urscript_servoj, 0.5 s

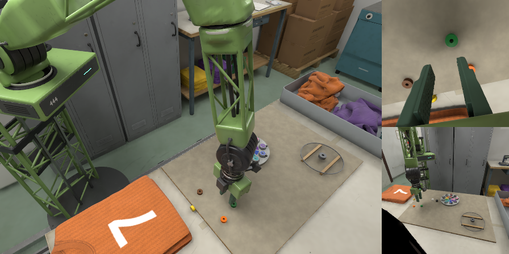R joints 12 59 109 1 12 -62, 799 -151 60, 0 0 -100, 76 -65 0, 33. Torso joints 849. Base. Camera 779 -555 741, -18 71 -68, 97 24 -1
servoj([0.2029, 1.0329, 1.9047, 0.0124, 0.2079, -1.0816])
rq_move(175)
set_torso([0.849])
set_base([0.000, 0.000, 0.0000])

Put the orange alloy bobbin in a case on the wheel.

servoj([0.2715, 1.0732, 1.8658, -0.0029, 0.2047, -1.1348])
set_base([0.000, 0.000, -0.0001])
